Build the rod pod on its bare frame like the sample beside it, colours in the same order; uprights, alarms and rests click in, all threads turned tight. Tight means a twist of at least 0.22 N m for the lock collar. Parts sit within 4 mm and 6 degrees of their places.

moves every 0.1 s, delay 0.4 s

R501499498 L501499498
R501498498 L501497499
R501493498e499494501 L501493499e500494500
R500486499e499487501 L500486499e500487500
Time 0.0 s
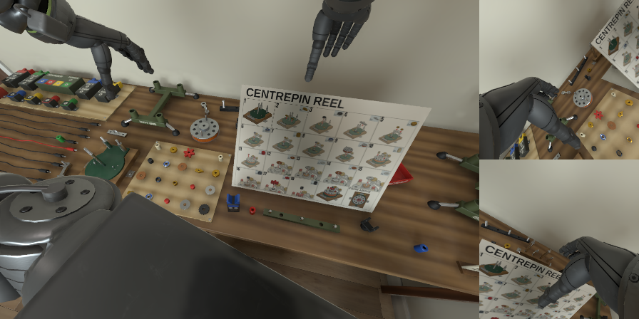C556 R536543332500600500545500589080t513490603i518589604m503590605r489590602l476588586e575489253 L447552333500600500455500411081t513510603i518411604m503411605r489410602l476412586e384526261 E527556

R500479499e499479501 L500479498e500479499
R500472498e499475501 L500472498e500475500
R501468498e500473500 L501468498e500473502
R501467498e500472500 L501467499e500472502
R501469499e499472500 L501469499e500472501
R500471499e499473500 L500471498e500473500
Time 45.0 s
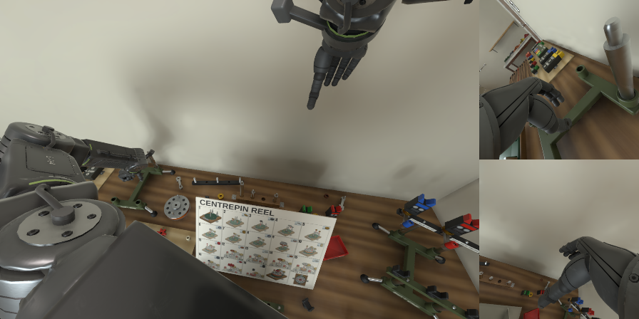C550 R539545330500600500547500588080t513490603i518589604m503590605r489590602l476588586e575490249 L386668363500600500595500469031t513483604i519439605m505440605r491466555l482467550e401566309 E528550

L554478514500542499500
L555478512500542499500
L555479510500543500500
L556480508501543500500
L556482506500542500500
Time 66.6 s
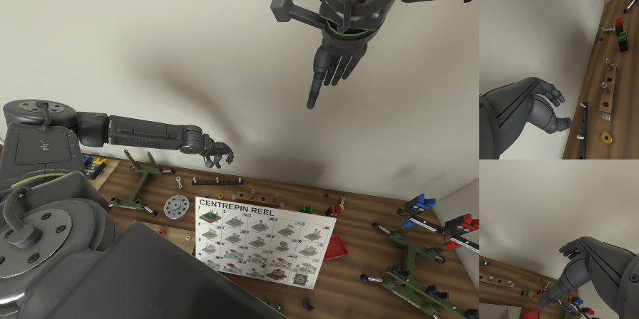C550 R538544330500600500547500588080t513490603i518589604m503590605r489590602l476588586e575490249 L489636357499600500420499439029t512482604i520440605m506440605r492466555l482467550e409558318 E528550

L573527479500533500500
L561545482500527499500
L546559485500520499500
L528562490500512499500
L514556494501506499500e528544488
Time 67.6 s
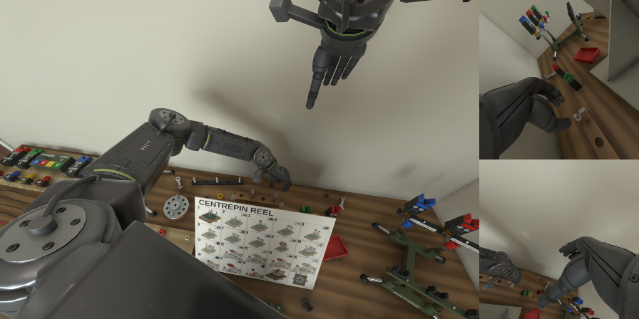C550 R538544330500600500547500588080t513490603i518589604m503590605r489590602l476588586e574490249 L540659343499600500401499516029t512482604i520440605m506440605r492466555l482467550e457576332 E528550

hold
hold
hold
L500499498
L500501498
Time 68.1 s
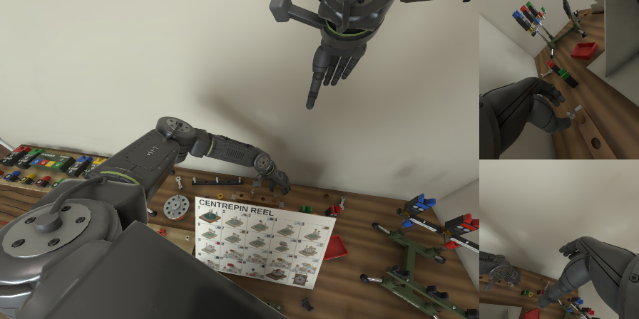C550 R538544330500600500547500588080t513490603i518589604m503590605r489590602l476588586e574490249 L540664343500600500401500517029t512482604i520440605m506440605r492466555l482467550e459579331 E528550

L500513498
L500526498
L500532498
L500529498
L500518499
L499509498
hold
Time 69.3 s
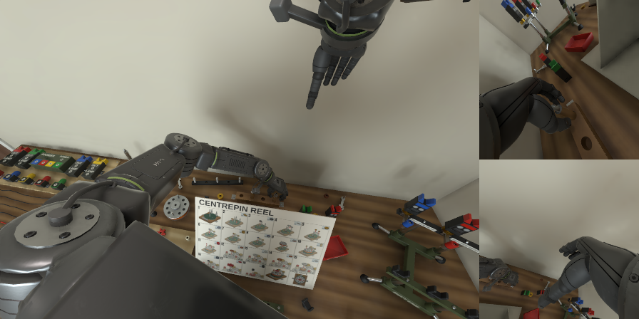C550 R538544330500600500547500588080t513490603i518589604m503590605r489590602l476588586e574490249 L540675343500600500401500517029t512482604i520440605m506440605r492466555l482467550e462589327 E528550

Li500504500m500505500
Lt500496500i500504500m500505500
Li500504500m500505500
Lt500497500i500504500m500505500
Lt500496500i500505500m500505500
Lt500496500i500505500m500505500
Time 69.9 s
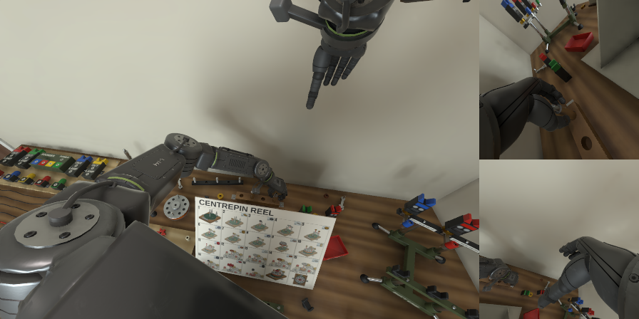C550 R538544330500600500547500588080t513490603i518589604m503590605r489590602l476588586e574490249 L540675343500600500401500517020t512477604i520444605m506445605r492466555l482467550e462589327 E528550

Lt500501500i500505500m500500499
Lt500499500i500502500m500502499
Lt501491498i499502499m499504498l500500499
Lt501485496i499503498m499507498r500500497l501500498
Li499504498
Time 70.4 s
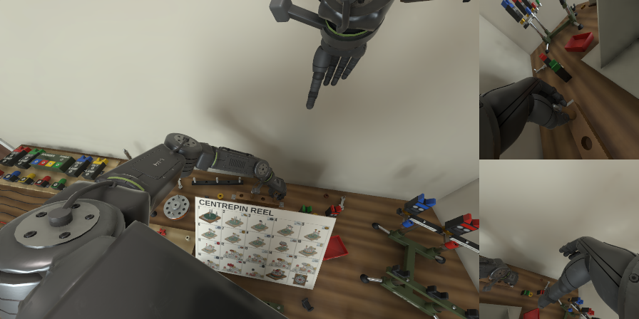C550 R538544330500600500547500588080t513490603i518589604m503590605r489590602l476588586e574490249 L540675343500600500401500517011t512474605i520451605m506451606r492466555l482467550e462589327 E528550

Li499506498m500507497l501500498
Lr500500498l501500498
Lr500500498
Lr500500498l500500498
hold
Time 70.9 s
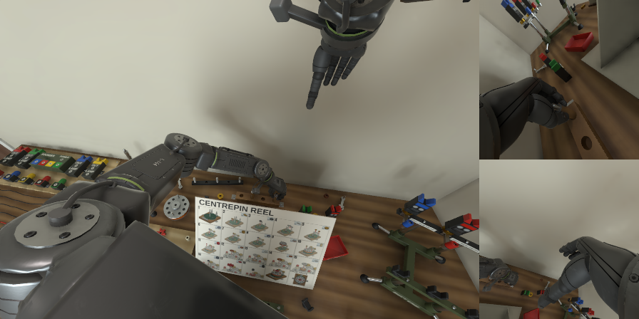C550 R538544330500600500547500588080t513490603i518589604m503590605r489590602l476588586e574490249 L540675343500600500401500517009t513472604i520451605m505451606r492466553l483467548e462589327 E528550

Lt501487496i498506498r500500498l500500498
Lr500500498
L500499499t501486495r500499498l500499498
Li499507497m500507497
Lr500499499
L499499499i499508497m499508497l500499499
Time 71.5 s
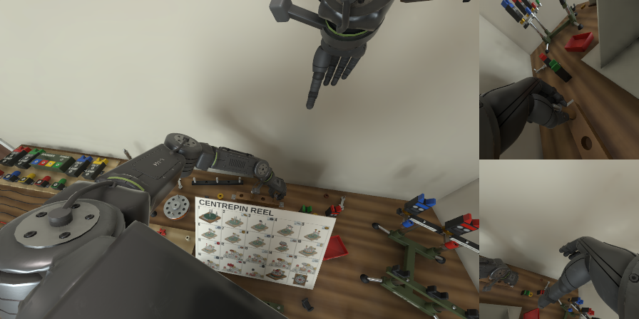C550 R538544330500600500547500588080t513490603i518589604m503590605r489590602l476588586e574490249 L540675343500600500401500517009t513473605i520451605m505451605r492466550l482467545e462589327 E528550

Lt501485495r500499499
hold
L500499499l500499500
L500497499t501484494m500508496r499499499
L500487499
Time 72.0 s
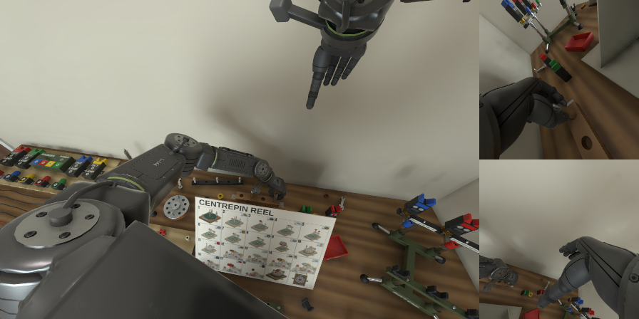C550 R538544330500600500547500588080t513490603i518589604m503590605r489590602l476588586e574490249 L540675343500600500401500517008t513472604i520452605m505452606r492465548l482466543e462589327 E528550

L500473499i498508497
L496455499e486465516
L490441500e477455518
L476435503500499500500e464450516
L461436506500498500500e452454510
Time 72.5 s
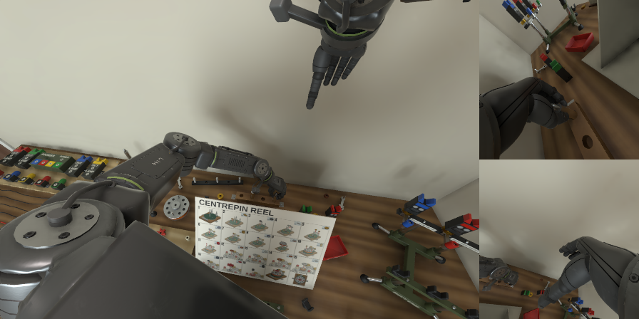C550 R538544330500600500547500588080t513490603i518589604m503590605r489590602l476588586e574490249 L540673344500600500401500516008t513472604i521452605m505452606r491464547l482465543e461588327 E528550

L444448509499496500500e440462501
L431462512499496500500
L423478514499495500500
L419489515499495500500
L418497516500495500500
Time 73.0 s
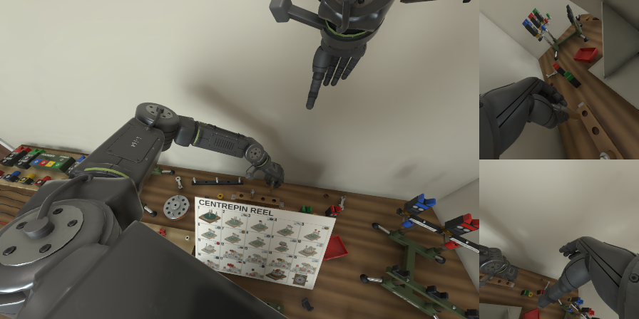C550 R538544330500600500547500588080t513490603i518589604m503590605r489590602l476588586e574490249 L532651345500600501401500515008t513472604i520452605m505452606r491464547l482465543e450571333 E528550

L417499516500495501500e444495470
L417500516500495501500t500484494e452495470
L418501515500495501500e458492471
L418505515500495500500
L421509515500495500500
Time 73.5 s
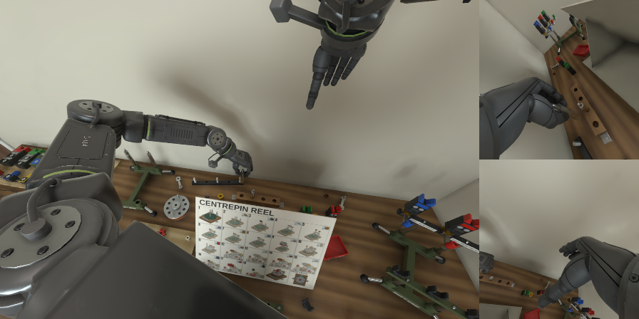C550 R538544330500600500547500588080t513490603i518589604m503590605r489590602l476588586e575490249 L501643352501600500400501508008t513472604i520452605m505452606r491464547l482465543e423564326 E528550

L434516512
L450522509500497501500
L471519505
hold
hold
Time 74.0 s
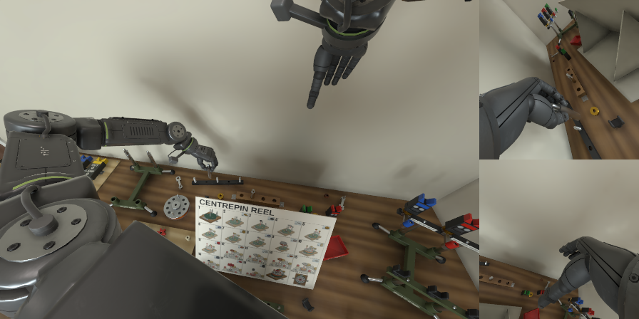C550 R538544330500600500547500588080t513490603i518589604m503590605r489590602l476588586e575490249 L467645359501600500400501501008t512472604i520452605m505452606r491464547l482465543e405561314 E528550

hold
hold
hold
B500499504
B501495517
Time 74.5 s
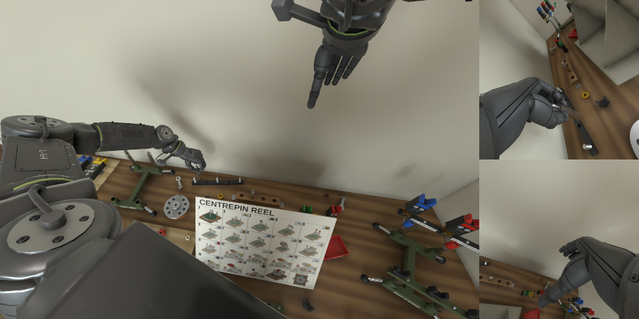C550 R539544330500600500547500588080t513490603i518589604m503590605r489590602l476588586e575490249 L457651360500600500400500499008t512472604i520452605m505452606r491464547l482465543e403563312 E528550

B503489536
B504484552
B505481563
B506480567
B506480564
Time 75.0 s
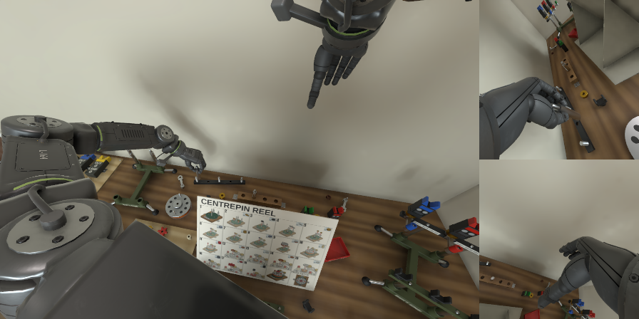C550 R539544330500600500547500588080t513490603i518589604m503590605r489590602l476588586e575490248 L457651360500600500400500499008t512472604i520452605m505452606r491464547l482465543e404563313 E528550

B504483555
Lt500485495i498509497 B503488541
B502494523
hold
hold
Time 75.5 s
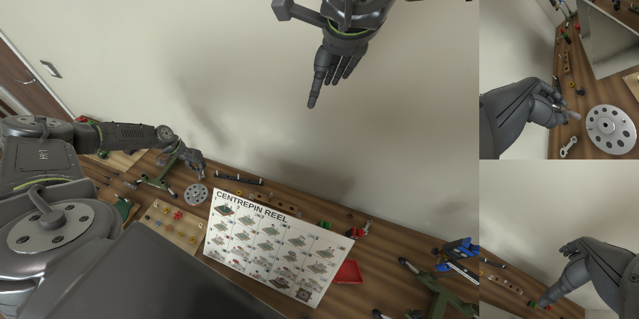C550 R539544330500600500547500588080t513490603i518589604m503590605r489590602l476588586e575490248 L457651361500600500400500499008t512472604i520452605m505452606r491464547l482465543e404563314 E528550

hold
hold
L499500499500499500500
L488509503501493500500
L473521507501485500500
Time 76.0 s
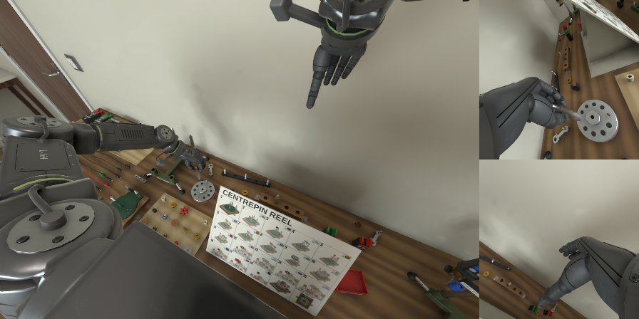C550 R538544330500600500547500588080t513490603i518589604m503590605r489590602l476588586e575490249 L457651361500600500400500499008t511472604i520452605m505452606r491464547l482465543e403563312 E528550

L453530512502475499500
L437529515503468499500
L428512513503465499500
L427492509503466499500t502484494
L441484505503473500500
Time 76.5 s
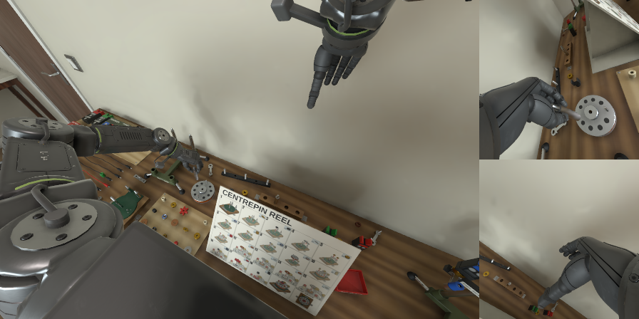C550 R538544330500600500547500588080t513490603i518589604m503590605r489590602l476588586e575490249 L452655362500600501401500489008t511472604i520452605m505452606r491464547l482465543e402564311 E528550

L458488501502481500500
L477495500
hold
hold
hold
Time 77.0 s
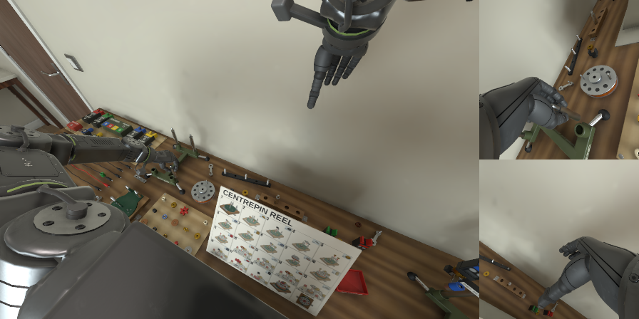C550 R539544330500600500547500588080t513490603i518589604m503590605r489590602l476588586e575490249 L426657367501600504415503448008t512472604i520452605m505452606r491464547l482465543e397562304 E528550

hold
Lt502484495i497509496
hold
hold
L501500499
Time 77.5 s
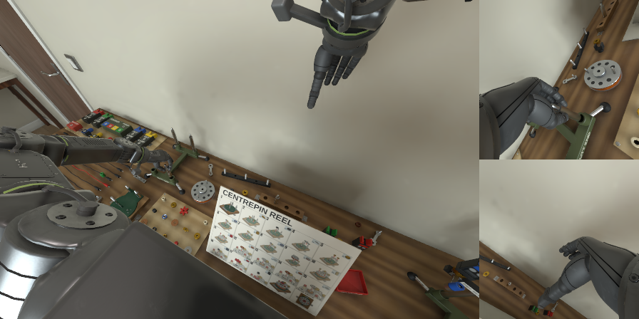C550 R539544330500600500547500588080t513490603i518589604m503590605r489590602l476588586e575490249 L421657367500600505418503443008t512472604i520452605m505452606r491464547l482465543e395561302 E528550

L501502499501499499500
L501504499
L500505498501500498500
L500505498
L500505498
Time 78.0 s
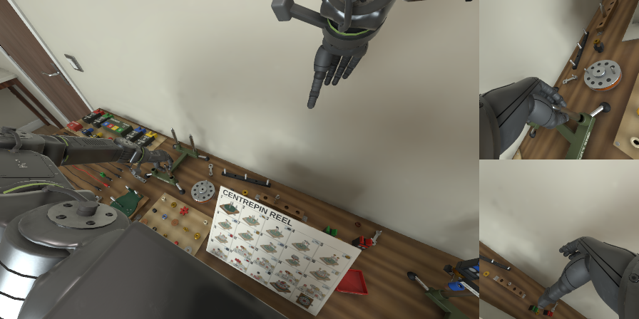C550 R539544330500600500547500588080t513490603i518589604m503590605r489590602l476588586e575490249 L422657367500600505418503443008t512473604i519452605m505452605r491464547l482465543e395561302 E528550

L500506498500500500500
L501506499
L501506499
L500506499
L500506498
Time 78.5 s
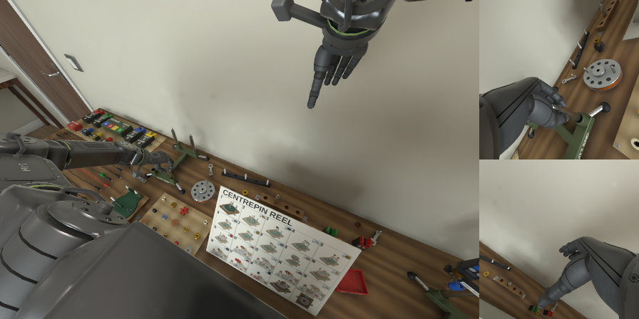C550 R539544330500600500547500588080t513490603i518589604m503590605r489590602l476588586e575490249 L422659367502600506418505443008t512473604i519452605m505452605r491464547l482465543e395564301 E528550

L500506498
L501506498e501511497
L501506499
L501506498
L500506499
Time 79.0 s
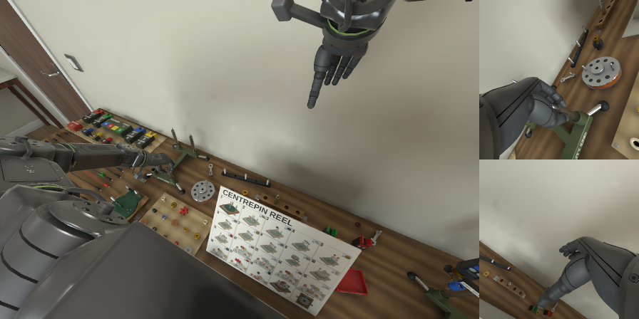C550 R539544330500600500547500588080t513490603i518589604m503590605r489590602l476588586e575490249 L422662367502600505418505443008t512473604i519452605m505452605r491464547l482465543e396567302 E528550

L500506499
L500506499
L501504498
hold
L500499498
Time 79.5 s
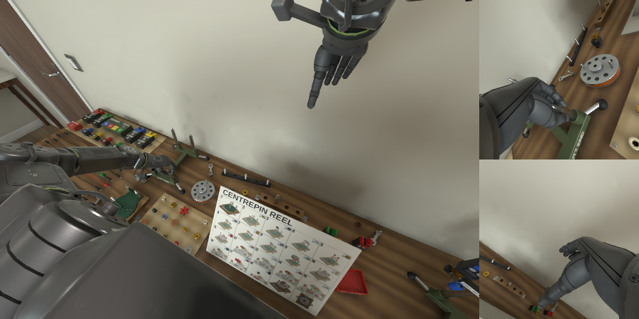C550 R539544330500600500547500588080t513490603i518589604m503590605r489590602l476588586e575490249 L422665368502600505418505443008t512473604i519452605m505452605r491464547l482465543e396570301 E528550

hold
hold
hold
hold
hold
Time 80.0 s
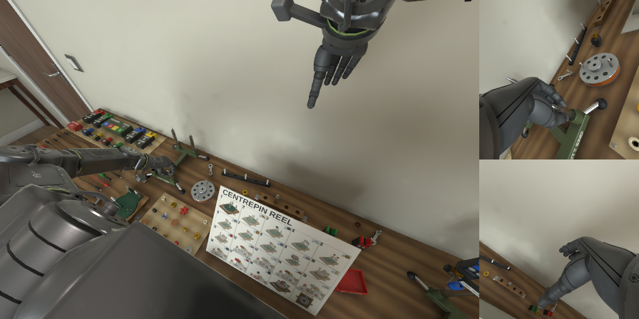C550 R539544330500600500547500588080t513490603i518589604m503590605r489590602l476588586e575490249 L422666368502600506418505443008t512473604i519452605m505452605r491464547l482465543e396572301 E528550

L501499498500499500500t501491497i500505498m500504498
Lt500499500i500501500m500501500
Lt500501500i500499500m500499500
Lt500501500i499498500m500498500
Lt500502500i499498500m500498500
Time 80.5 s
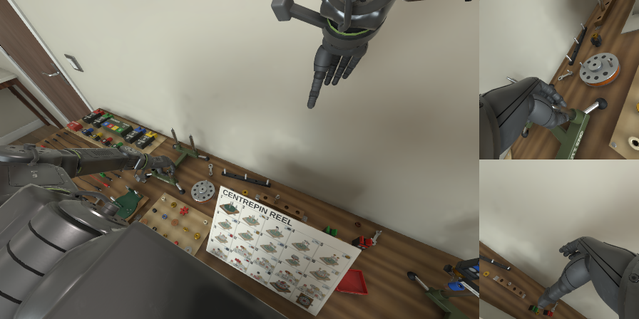C550 R539544330500600500547500588080t513490603i518589604m503590605r489590602l476588586e575490249 L422666368502600505418505443008t512473604i519452605m505452605r491464547l482465543e396572301 E528550

L500498499500501500500t500502500i499497500m500497500
L500494499499501500500t501504500i500495500m500494500r500500501l500500501
L501489499497501501500t501502500i501496500r500502505l500502504e499496500
L501485499496500502500t501500500r500501504l500501503e497493498
L501484499496500502500i501499500r501502504l501502505e497492499
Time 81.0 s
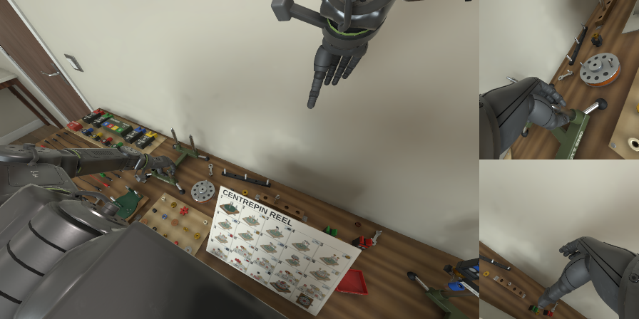C550 R539544330500600500547500588080t513490603i518589604m503590605r489590602l476588586e575490249 L422666367502600505419505442014t511476605i519449605m505450606r491464547l482465543e396572301 E528550

L501487499r501502503
Lr500501503l501501503
L501497498499500500500
hold
Lr500500501
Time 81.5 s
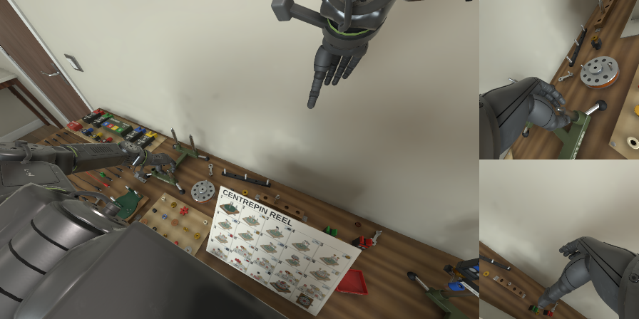C550 R539544330500600500547500588080t513490603i518589604m503590605r489590602l476588586e575490249 L422662367500600501418501443020t512477605i520445605m505444606r492466552l482467548e396569301 E528550

hold
Lt500494500i500504500m501506500
Lr500499501
Lt500495500i500505500m500506499
Lt500496500i500505500m500504499
Lt501495498i500502499m500503498
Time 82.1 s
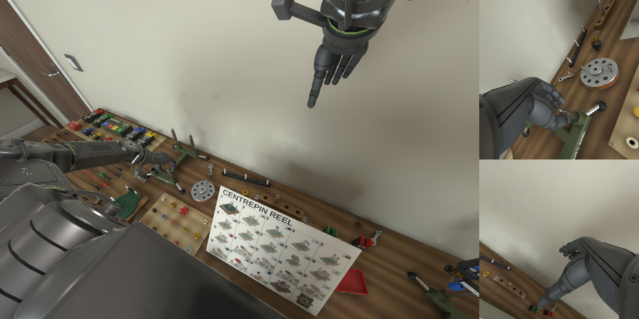C550 R539544330500600500547500588080t513490603i518589604m503590605r489590602l476588586e575490249 L422661367500600500418500443020t512477605i520445605m505444606r492467555l482467550e395568301 E528550

Lt500498500i500502500m500502500
Lt500493498i499502499m500503499
Lt501486495i499506498m499507497r500500497l500499498
Lt502479491i498509497m499511495l501500498
Lt501483493i499506498l501500498
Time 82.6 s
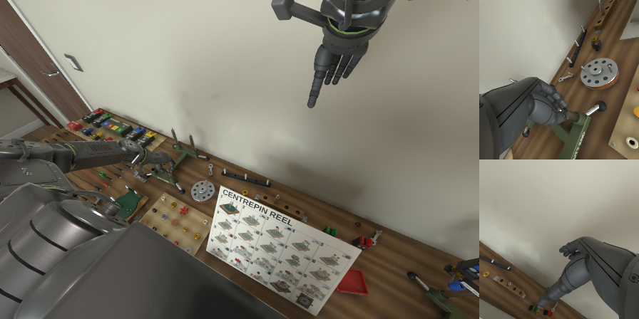C550 R539544330500600500547500588080t513490603i518589604m503590605r489590602l476588586e575490249 L422661367500600500418500443006t513470604i520452605m506450605r492466556l482467550e395568301 E528550

Lt501485494r500500498l501500498
Lt500490496i500501499m500509496r500500498l500500498
Lt500494498i500499500m500507497r500500498l500500498
Lt500495498m500506497r500500498l500500498
Lt500494498r500500498
